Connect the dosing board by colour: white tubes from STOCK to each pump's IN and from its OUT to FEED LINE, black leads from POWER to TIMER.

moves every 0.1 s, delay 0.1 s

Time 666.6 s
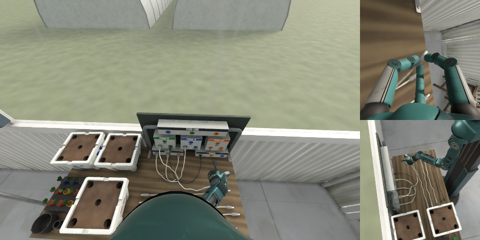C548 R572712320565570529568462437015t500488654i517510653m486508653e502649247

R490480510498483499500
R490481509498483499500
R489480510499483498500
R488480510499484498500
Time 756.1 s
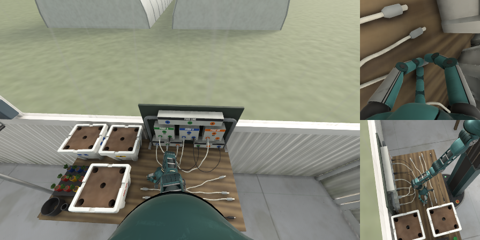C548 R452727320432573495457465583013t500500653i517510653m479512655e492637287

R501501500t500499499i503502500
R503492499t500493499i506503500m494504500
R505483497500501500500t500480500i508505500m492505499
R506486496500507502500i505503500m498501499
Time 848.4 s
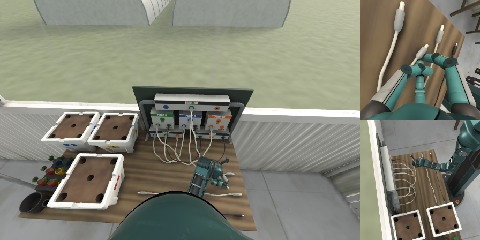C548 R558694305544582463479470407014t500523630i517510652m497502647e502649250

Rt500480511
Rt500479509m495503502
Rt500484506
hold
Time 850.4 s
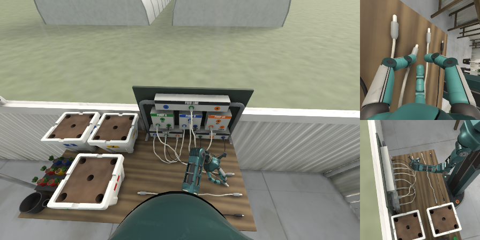C548 R558689308552566446460462416020t500482652i517510652m485509652e504647260

hold
R501500500
hold
hold
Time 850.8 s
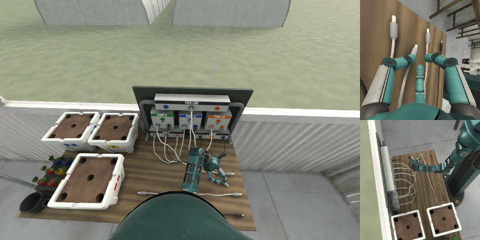C548 R558689308552565445460462417020t500482652i517510652m485509652e503647261

hold
hold
Rt500502500m501499500
hold
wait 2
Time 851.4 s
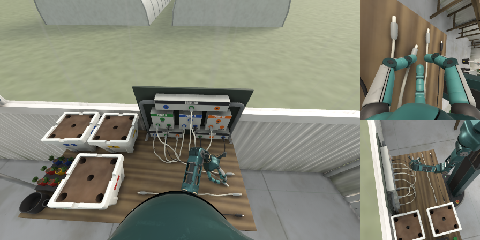C548 R558689308552566445460462416019t500484652i517510652m485508652e504647261

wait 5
R502500500500496500500
R505501499500491499500
R506501499499489499500
R506502499499490499500
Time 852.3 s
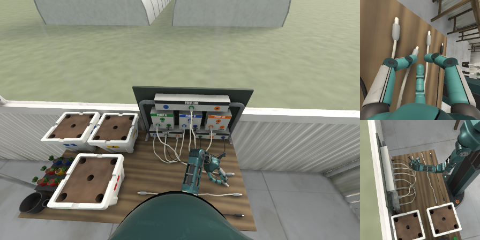C548 R559689308556565449465462414018t500484652i517510652m486508652e503648259

R506505498500494499500
R505508497500498500500
R503506498
R501503499
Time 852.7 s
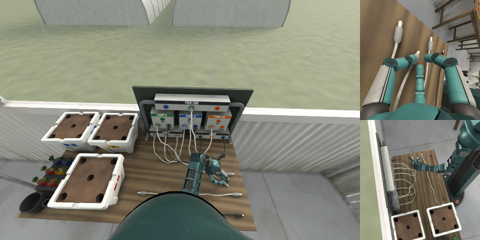C548 R562691307561564454474462411018t500484652i517510652m486508652e502649255

hold
R500500500
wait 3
R500502500
R500505499
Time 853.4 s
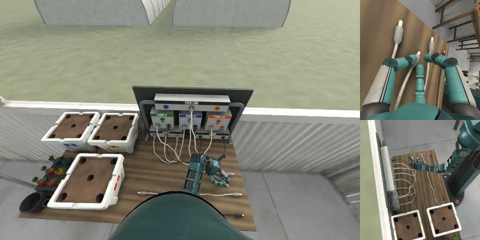C548 R562692307561564454474462411018t500484652i517510652m486508652e502649255

R500507499
R500507500
R500506500
R500506500
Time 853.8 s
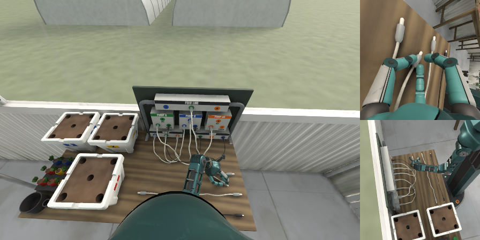C548 R562694307561564454474462411018t500484652i517510652m486508652e502649255

R500505500m501499501
R500504500
Rt500500501m503498501
Rm503498500
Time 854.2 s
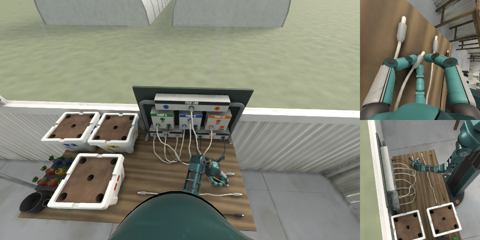C548 R562696307561564454473462411018t500484652i517510652m486508653e503649255

Rm503498499
Rt500500501m503498497
Rm503498496
Rt500499500m503498495
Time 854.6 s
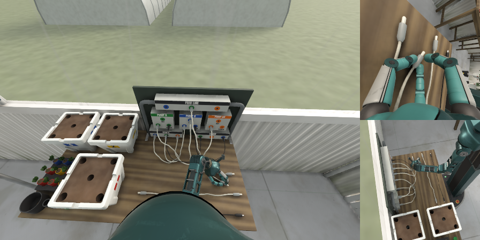C548 R562696307561564454473462411017t500485653i517510652m486508653e503649255

Rt500498500
Rt500496500m504497497
Rt500496500m505497499
Rt500495501m505497501
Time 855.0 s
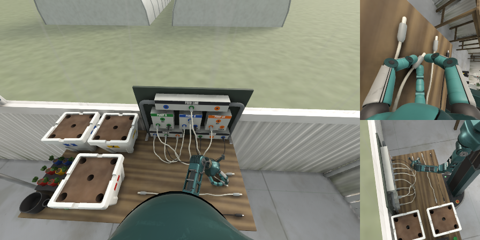C548 R562696307561564454474462411018t500485652i517510652m486508651e502649255

Rt500495502m505497502
Rt500495503m505497502
Rt500496503m504498501
Rt500498504
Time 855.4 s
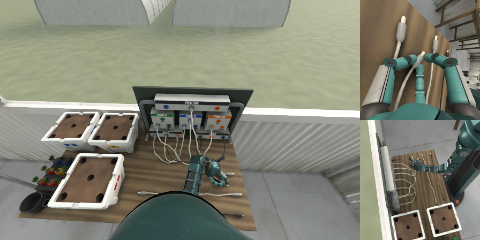C548 R562696307561564454473462411018t500483652i517510652m487507654e503649255

Rt500499503m502499497
Rm500500496
Rt500499501m496502497
Rt500498499m496502496
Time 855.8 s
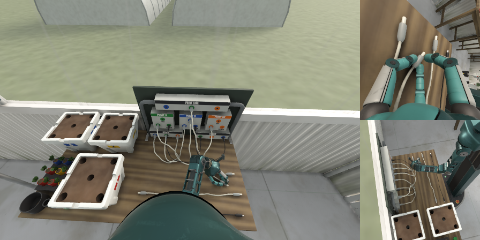C548 R562696307562564454474462411018t500485654i517510652m486508654e503649255

Rt500497498m499501496
Rt500496497m502499497
Rt500495498m505497501
Rt500495500m509495502
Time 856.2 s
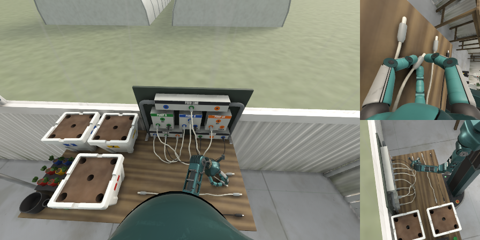C548 R562696307561564454474462411019t500485651i517510652m484509649e502649255

Rt500496503m512493501
Rt500499505m512493500
Rt500501506m509495500
Rt500503506m507496498
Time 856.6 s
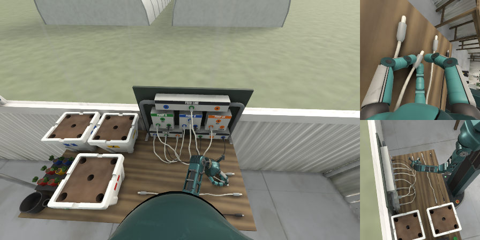C548 R562696307561564454473462411017t500483651i517510652m488507654e503649255

Rt500518496m519489487
Rt500529488
Rt500527487m521488486
Rt500525488
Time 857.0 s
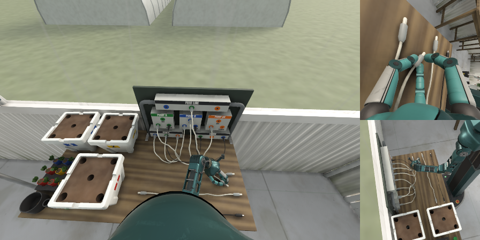C548 R562695308562564455474463411016t500487656i517510652m487508655e503649255

Rt500523488m523487486
hold
hold
Rm524488486
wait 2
R500500497
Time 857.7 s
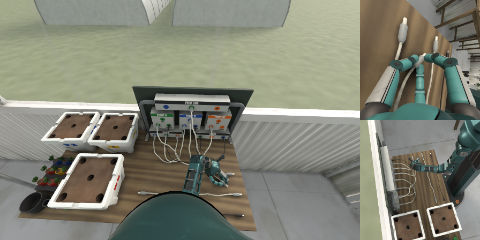C548 R562695308562564454474462411015t500488656i517510652m486508655e503648255

R500496497
R501490498
R500486499
R500489500
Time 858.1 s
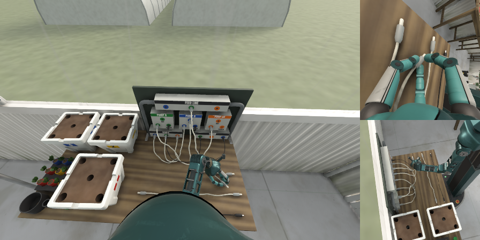C548 R562692307561565454474462411015t500490655i517510652m484509656e502649255

hold
hold
hold
hold
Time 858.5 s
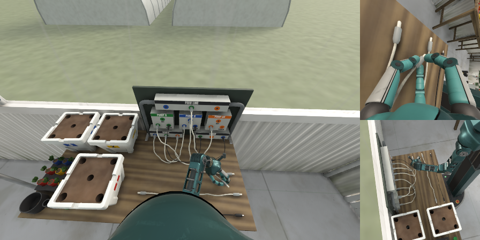C548 R562691307561564454474462411015t500491655i517510652m484509656e502649255

hold
Rt500512493
Rt500512488
Rt500513486
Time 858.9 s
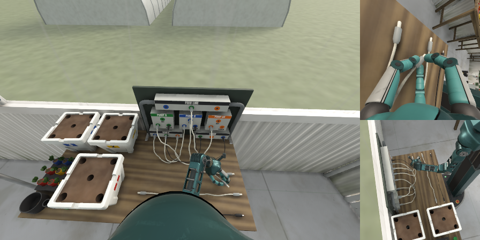C548 R562691307561564454474462411016t500490655i517510652m484509656e502649255

Rt500517482
Rt500525478
Rt500525480
Rt500518487m528484483
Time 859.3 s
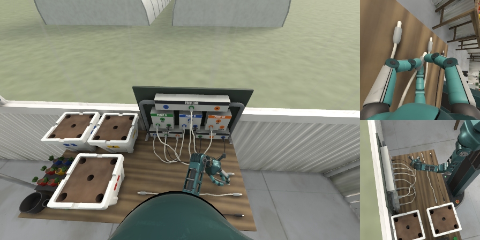C548 R562691307561564454474462411010t500499642i517510652m483510656e502649255

hold
Rt500502500
Rt500498501
Rt500498502
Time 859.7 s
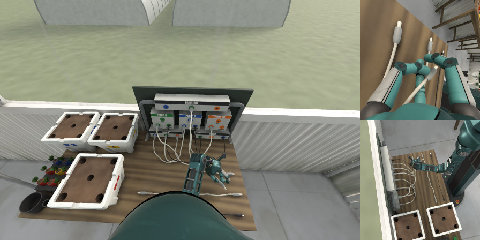C548 R562691307561564454474462411008t500515630i517510652m502499647e502649255

hold
hold
hold
R501502499502500503500
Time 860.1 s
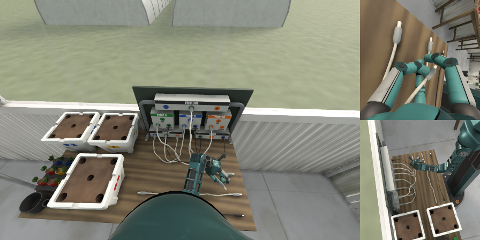C548 R562691307561564454474462411007t500514630i517510652m502499647e502649255

R501504499504499506500
R502504499505499507500
R502505498506499507500
R502505498506499507500
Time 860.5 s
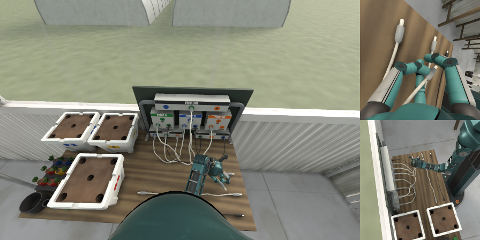C548 R563693306556572459478465409007t500514630i517510652m502499647e502649253

R501505499505500507500
R501503500503500505500
hold
hold
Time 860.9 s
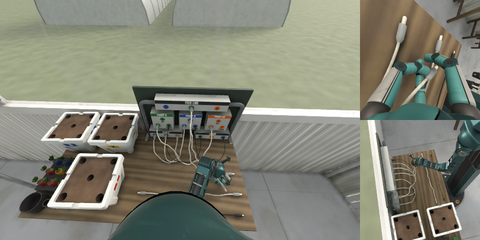C548 R563694306550579464481469407008t500514630i517510652m502499647e503649251

hold
Rt500495506i493496500m497502501
Rt500478519i498499500m479512506
Rt500464522i504502500m471517506
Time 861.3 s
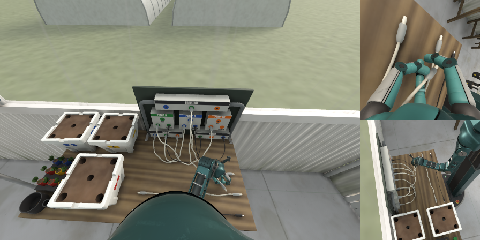C548 R563694306550579464481469407004t500514631i515509653m500500648e503649251

Rt500463519i508505500m476514504
Rm489507500
Rm498501500
Rt500498500m503498500
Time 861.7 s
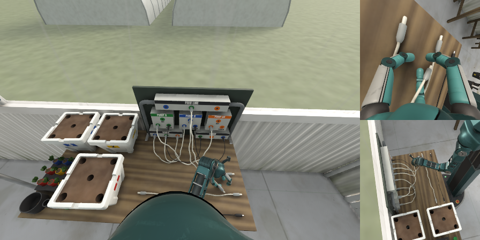C548 R563694306550579464481469407035t500476653i521512652m474515653e503649251

hold
Rm504498500
hold
Rm502499499
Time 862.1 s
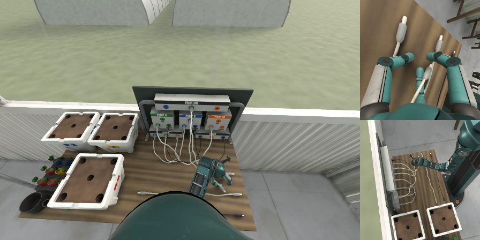C548 R563694306550579464481469407034t500475653i522513653m478513653e503649251

hold
R499500500
R494500499
R488501498
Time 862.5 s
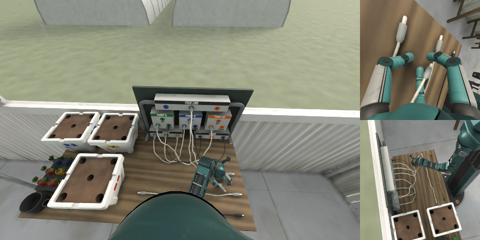C548 R563694306550579464481469407033t500475653i522513653m479512652e503649251

R485501498
R485501498
R487501501m499501501
R490500505
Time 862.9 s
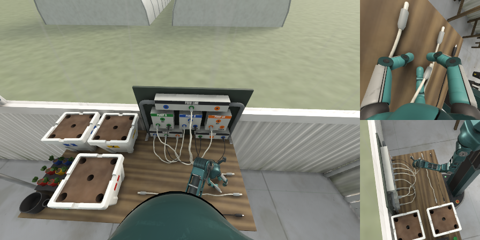C548 R557695305550579464481469407032t500476653i522513653m479512652e501649249

R491500506t500499500
R492500506
R494500504
R497500502
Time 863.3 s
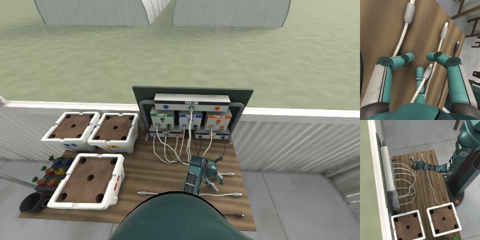C548 R553695308550579464481469407034t500475653i522513653m478513653e501649249

Rm500500499
hold
hold
hold
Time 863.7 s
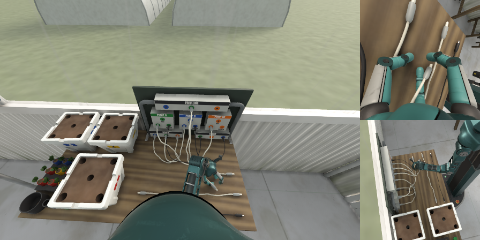C548 R552695308550579464481469407033t500475652i522513653m478513652e501649250

hold
R504497497503499505500t500494500i504502500m496503500
R507495494507499510500t500487500i509505500m489506500
R509496492509499512500t500485500i512507500m483510500
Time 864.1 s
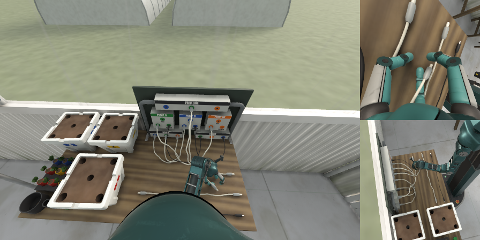C548 R553694307546583467483471406038t500472653i523514653m476514652e501649249

R509498492508498512500t500490500i510506500m484509500
R508498493508498512500m488507499
R508499494508498512500m497502500
R508502493508498512500m503498500
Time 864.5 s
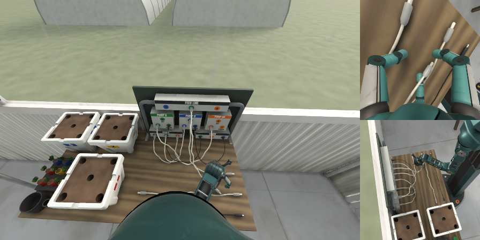C548 R556693305530593479490482402068t500460653i534520653m460523652e501649246

R508504494508499511500m506497501
R505503496505499507500
hold
hold
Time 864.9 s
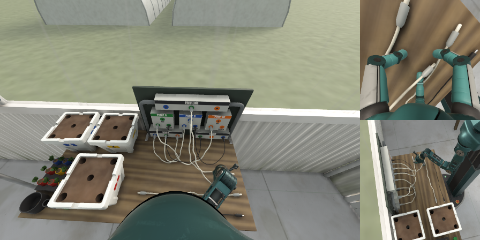C548 R559695303517598489494490401065t500460653i535520653m464521653e501649246

hold
hold
hold
hold
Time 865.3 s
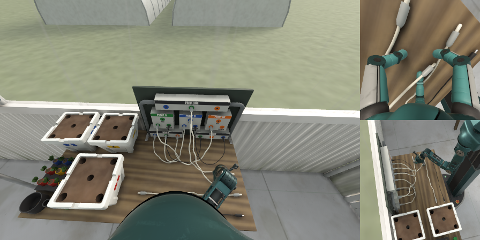C548 R559695303518598489494490401064t500460653i535520653m465520653e502649246

R496499497
R492499494
R490500492
R491500493
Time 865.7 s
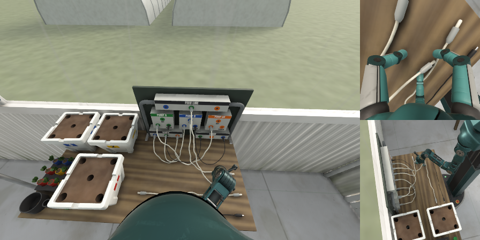C548 R557695301518598489494490401064t500460653i535520653m465520653e500649244

R493497496
R494493499
R495491501
R496492501
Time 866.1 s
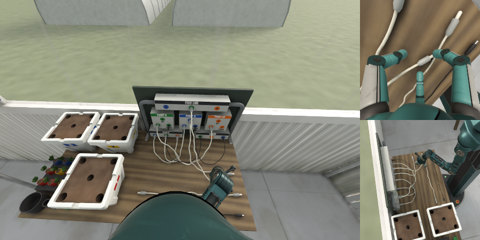C548 R553692300518598489494490401064t500460653i535520653m465520653e498649242

R498495500
R499498500
hold
hold
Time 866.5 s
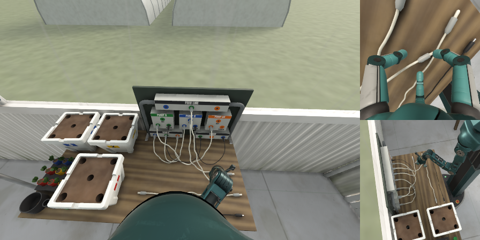C548 R552691300518598489494490401064t500460653i535520653m465520653e498649242

hold
hold
hold
R497495502495503495500t500506500i495497500m505497500
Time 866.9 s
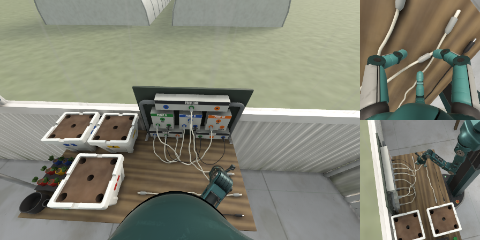C548 R552691300518598489494489401064t500460653i535520653m465520653e498649242

R495490504491506490500t500512500i490494500m510494500
R495488505490507488500t500512500i489494500m511494500
R495488505490507488500t500512500i489494500m511494500
R494488504489507488500t500506500i495497500m505497500
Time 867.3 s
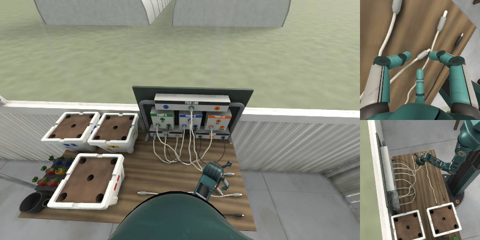C548 R551686301530592475483479404043t500471653i526515653m474515653e499649244

R495489504489507488500t500512495i485491493m515491493
R495489505490506488500t500502500i498499500m502499500
R495489505490506488500t500504499i495497498m505497498
R495489504489507488500t500516492i480489488m520489488
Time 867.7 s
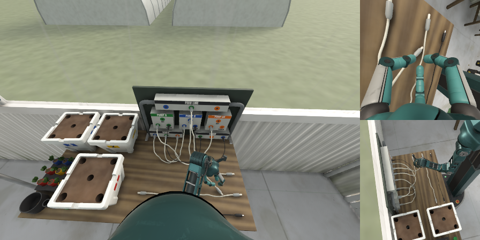C548 R549681302543580457469468410022t500480651i516509650m483510650e501649250

R495489504490507489500t500499501i501501501m499501501
R497493503494504493500t500506498i492495497m508495497
Rt500514493i482490488m518490488
Rt500495503i507504504m493504504
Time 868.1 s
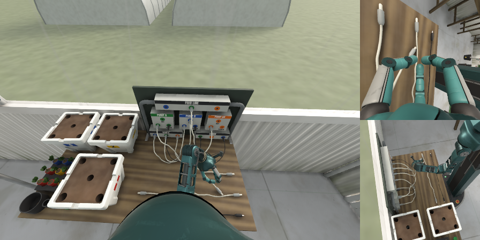C548 R547677303549568445458463417007t500486649i509505648m490505648e501648257

Rm489506506
hold
R500505500e500506499
R500514500e500514499
